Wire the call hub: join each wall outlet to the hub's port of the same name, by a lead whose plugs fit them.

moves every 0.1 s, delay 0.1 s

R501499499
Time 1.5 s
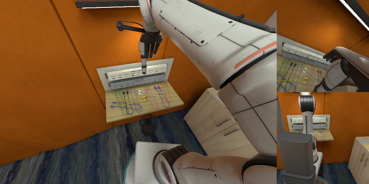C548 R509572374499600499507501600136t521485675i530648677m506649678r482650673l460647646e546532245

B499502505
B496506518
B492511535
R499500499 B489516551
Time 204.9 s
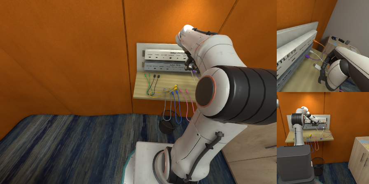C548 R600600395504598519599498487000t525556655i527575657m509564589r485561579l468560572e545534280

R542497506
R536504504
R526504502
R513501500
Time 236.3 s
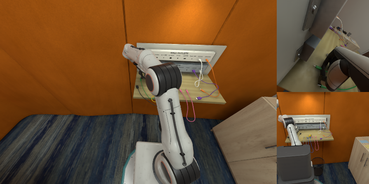C548 R519636412498600504599503487000t524555655i527577656m509562599r486558588l469557579e521552312

hold
R501494498
R501488496
R500485493503500499500r500501499l501500499
R500485491507500499500m500500498r500501497l501501498
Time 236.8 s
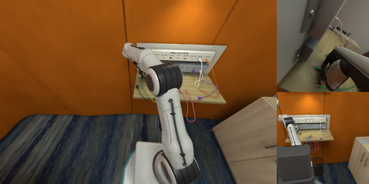C548 R519634411498600504599503487000t524555655i527577656m509562598r485558587l469557579e521551311

R502483490510499498500m500501496r500501497l501501497
R505481490511499497500r500501497l500501497
R510483495507500498500m500500498
R513486500
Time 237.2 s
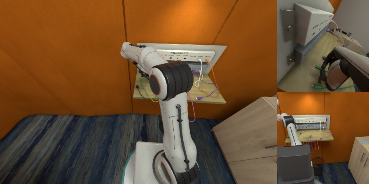C548 R520627408501598517599501488000t524555655i527577656m509563594r486559584l469558576e524544301

R509493502l501500501
R504497500l501500500
R501499499
Rm500500499r500501499
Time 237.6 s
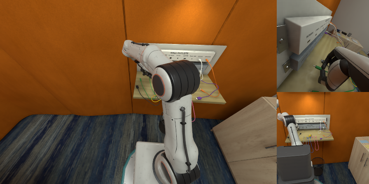C548 R523624409501598519599501488000t524555655i527577656m509563593r486559583l469558576e525543299

R501499500l500500499
R501500507501502500500
R502500514502505500500
R502500516503505500500
R502500514503504500500
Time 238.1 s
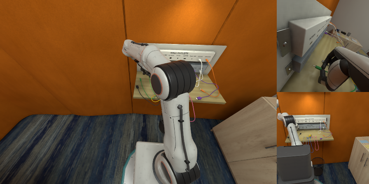C548 R523624412502598520599501484000t524555655i527577656m509563593r486560583l469558575e524545303

R502499510m500500501r500499501l501500501
R501499507m500500502r500499502l501499502
R501498505m500500503
R501499505m500500501
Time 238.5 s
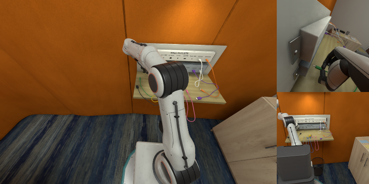C548 R524624417503597522598501481000t524555655i527577656m509563594r486559584l469558576e523548307

R502499504m500500499r500500499l500501499
R501499503m500500498r500501498
R501497501502500500500
R500495499503500500500
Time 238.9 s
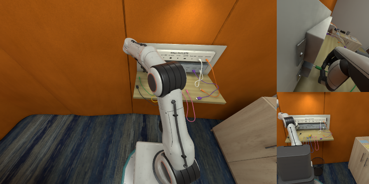C548 R524624420503597522598501481000t524555655i527577656m510563594r486559584l469558576e523549309

R500494499504500500500
R500494500504500499500
R500496501i500497499m500501498r499500498l501500499
R501498502t501504498i500496499l501501498
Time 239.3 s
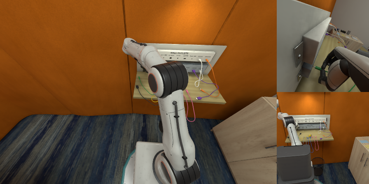C548 R524622420504596527598501481000t524555655i527576656m510563593r486560583l469558575e523548307

Rt501505498i500495498m500501498r500501498l500501498
Rt502506497i501495497m500500498r500501498
Rt502507497i501493497
Rt502508496i501493496
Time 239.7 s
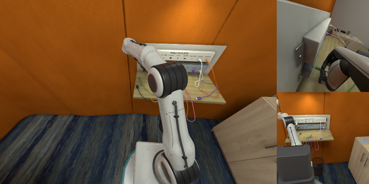C548 R524622421504596527598501481000t523556655i526576657m510564590r486561581l469559573e523548307

R501499501i501492496m500500501
R501498502t502509496i502492496m499500503r500499502l501499502
R502498504t502510495i502491495m499499504r500499503
R502499505l501499502
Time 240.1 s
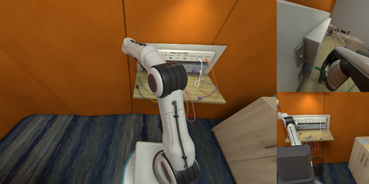C548 R524622421504596528598501481000t523556655i526576657m510563590r486561580l469559573e523548308

R502498506t502511494i502490494
R502498507i502489494r500500501l501500501
R502498508
R502499507t503512494i502488493
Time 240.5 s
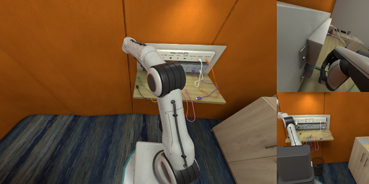C548 R524622423504596527598501481000t523556655i527576657m509562594r486560583l469558576e522550309

R502498508t503513494i502487493r500500499
R502498510
R503498512t504514493i503485492m500501499l500500499
hold
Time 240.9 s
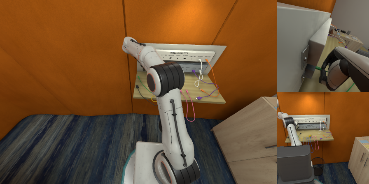C548 R524622424504596527598501480000t523557655i526577657m509562594r486560583l470558576e522550311

Rt504514492i504483491m500501498r499501498
Rt504515491i504483490l501501499
hold
R503499510t504516491i504482490r500500499l500500499
R502499504t504510494i503488493m500499502r500499502l501499502
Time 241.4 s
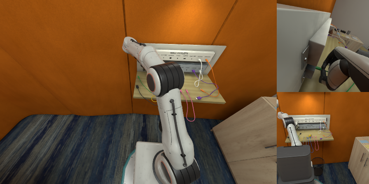C548 R524622424504596527598501480000t522558655i526577657m509564592r485560582l469559574e522551311

R501499498500499500500t503499498i501499497m500500503r501497505l501497504
R501499497t502492500i499507499m500499507r500498510l501498509
Rt501491500i498508500
R500498497t500491501i498507501m500500504r500500506l500500505
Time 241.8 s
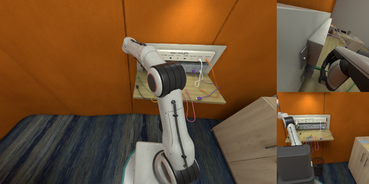C548 R524622422504596528598501481000t524555654i527578656m509563595r486558588l470556579e522549309

Rt500497500i500502500m500500503
R501495495m500500503
R501490494t500501500m500500503
R501486492m500500503
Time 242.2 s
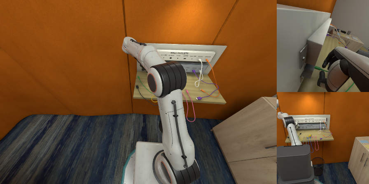C548 R524621422504596527598501481005t524548654i525585657m509562601r486558593l469556584e523549308

R501486490m500500503
R504489484498501500500m500500503
R508493477495503500500
R513497470493504501500
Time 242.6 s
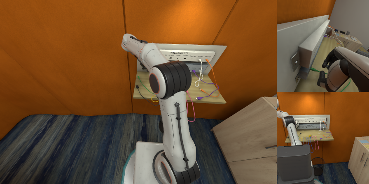C548 R524616417504596527598501480004t524548655i526585656m509562604r486558593l469556584e524546304

R517499467491505501500
R523507468490505501500
R526516472490505501500
R522525478491505501500
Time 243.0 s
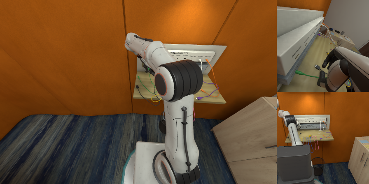C548 R531616404504599515597500474004t524548655i526585656m509562605r486558593l469556584e527542299

R514529486493505500500
R506527492494503500500
R503520495496502500500
R501510497
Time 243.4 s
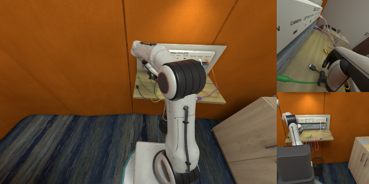C548 R537628396503600504595498468004t524548655i526585656m509562605r486558593l469556584e529543301

hold
hold
hold
R504504505500499500500
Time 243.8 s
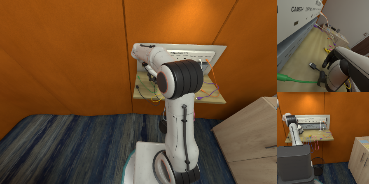C548 R537631396504600503595498467004t524548655i526585656m509562605r486558593l469556584e529543302

R507509509500497500500
R506511508
R503509504500499500500
R502508502
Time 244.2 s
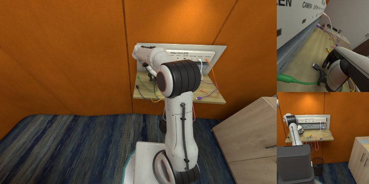C548 R539633398503600502595497470004t524548655i526585656m509562605r486558593l469556584e529545304

R502506500
R501503499
hold
hold
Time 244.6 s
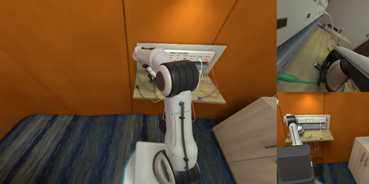C548 R539636400503600503595498470004t524548654i526585656m509562605r486558593l469556584e528546306

Rt501502501i500498501
Rt500504501i500496501
hold
Rt500504500i500495500
R501503498t500503500i500495500
Rt500503500i501495500
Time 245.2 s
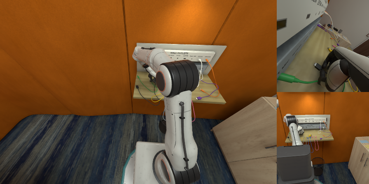C548 R539636400503600503595497470000t524552655i526581656m509562605r486558593l469556584e528546305

Rt500503500i501496500
Rt500503500i500499500
Rt500502499i500498499m500500499
Rt500503499i500497499m500500496r500500497l501500497
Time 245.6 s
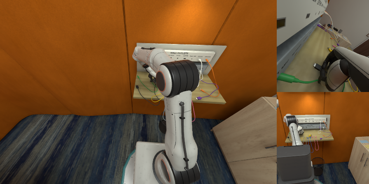C548 R539636400503600503595497470000t525554654i527577656m509562605r486558593l469556584e529545305

Rm500500495r500500496
Rm500500496r500500496l501501496
Rm500500497r500501497
hold
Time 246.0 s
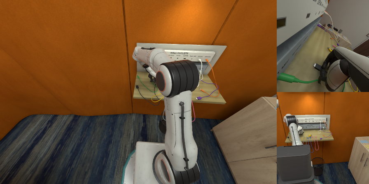C548 R539636400503600503595497470000t525555654i526576656m509562600r486557590l470556581e529545305

hold
R501496497
R502491496500499500500
R509489495503496499500i500497499m500500499r499500499l500500499
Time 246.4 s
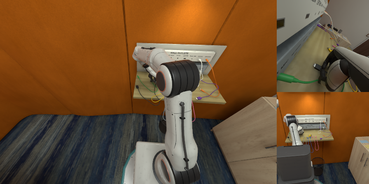C548 R539636399503600502595497470000t525555654i526576656m509562599r486558588l470557580e529545305

R518492494507492499500
R524495494509490499500t500504498
R525494496510489498500
R520485505508492498500
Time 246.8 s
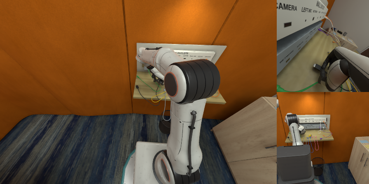C548 R547633398504599513598498482000t524555654i526576657m509562598r486558587l469557579e532539295

R513476514504496499500i501496498
R503479519
R497488518
R497495511
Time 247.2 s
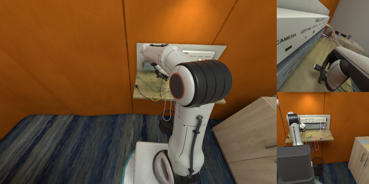C548 R551625404504598518599498488000t524555654i527576657m509562598r486558587l469557579e534538291

R499498503
hold
R500499499501500500500
hold
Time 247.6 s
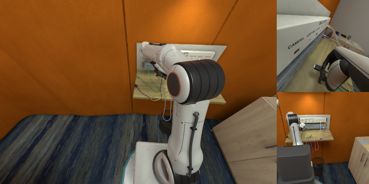C548 R550624406505598518599498488000t524555654i527576657m509562598r486558587l469557579e534539294

hold
hold
hold
hold
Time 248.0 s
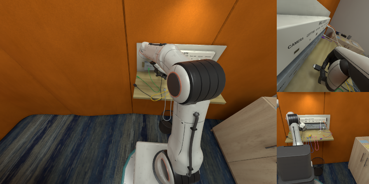C548 R550624406505598519599498487000t524555654i527576657m509562598r486558587l469557579e534539294

hold
hold
R502498507501502499500
R503497515502504499500
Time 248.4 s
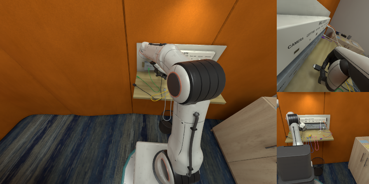C548 R550624407505598519599498487000t524555654i527576657m509562598r486558587l469557579e534539294

R503497518502504499500
R502497515502503499500
R502498510501502499500
R502499507
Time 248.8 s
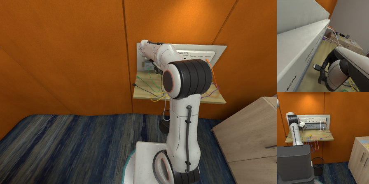C548 R551623413507598521598496482000t524555654i527576657m509562598r486558587l469557579e532542301

R501499506
R501499505
R501499503
R501498503501500500500
